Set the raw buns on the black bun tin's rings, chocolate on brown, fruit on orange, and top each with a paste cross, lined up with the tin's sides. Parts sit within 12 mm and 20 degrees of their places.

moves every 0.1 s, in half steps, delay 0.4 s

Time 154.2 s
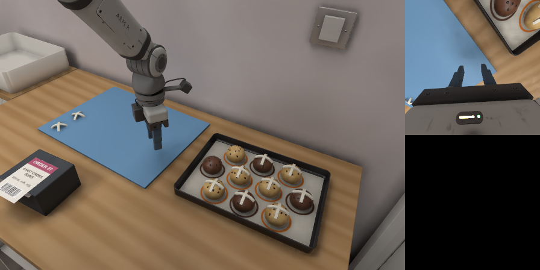C539 R470618389500600500542500409040e439495330

R408502563499492502500
R410500562500492500500
R410500562502492501500
R410500562502492501500
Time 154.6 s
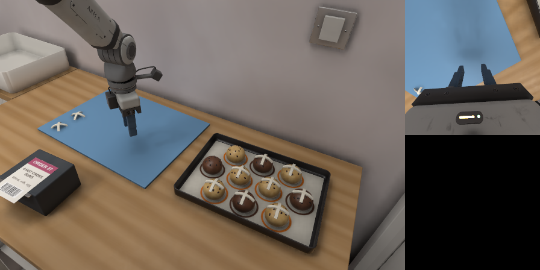C539 R451617402501600500547500412040e429497336

R410502562500492500500
R410502562500494500500
R410512562502494501500
R415524558502492501500
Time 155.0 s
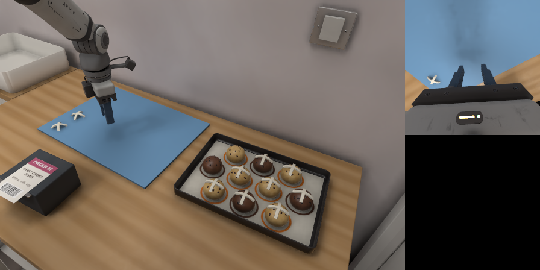C539 R432618415500600500552500414040e419502343

R429538548
R448542534500496500500
R473528518
R491510506502498501500
